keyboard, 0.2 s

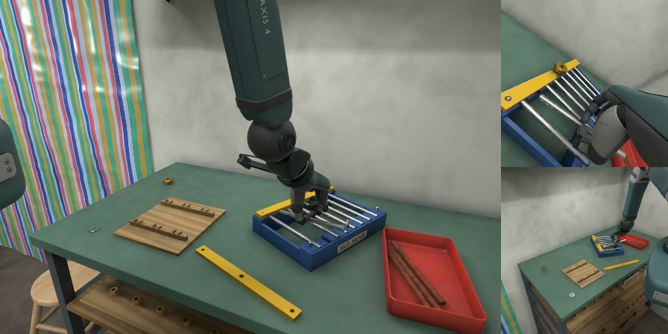R 124 328 545, 6 100 0, 77 -5 63, 0, tips 17 36 107, 20 55 108, 6 45 62. Base. Camera 393, 0 36 93, 100 0 0

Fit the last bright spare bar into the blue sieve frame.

> f5 w7 i1 e1 j1
